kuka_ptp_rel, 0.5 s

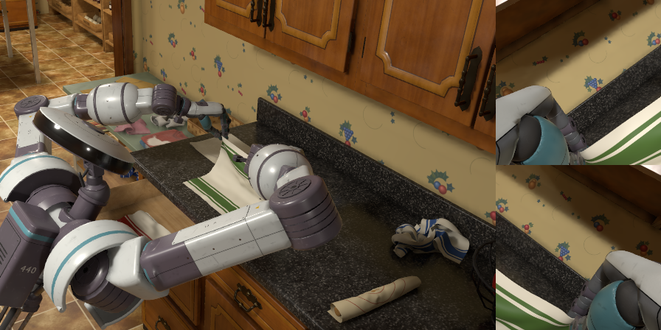R joints -12 139 56 121 45 -50 91, 781 -61 1085, 44 10 -89, 87 21 45, 0, tips 20 52 153, 30 64 155, 6 63 153. L joints -48 105 97 118 61 -47 42, 782 320 1077, 44 -11 -89, -87 21 -45, 0, tips 18 -52 152, 31 -63 155, 6 -63 154. Torso joints 302. Base. Camera -305 -1171 1957, 55 68 -47, 79 -60 6

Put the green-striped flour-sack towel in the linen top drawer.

R: PTP_REL {A1 -1.60, A2 0.68, A3 -0.42, A4 -1.41, A5 -0.99, A6 0.89, A7 0.26}
L: PTP_REL {A1 1.82, A2 0.83, A3 -4.03, A4 -1.23, A5 -1.00, A6 1.59, A7 0.55}
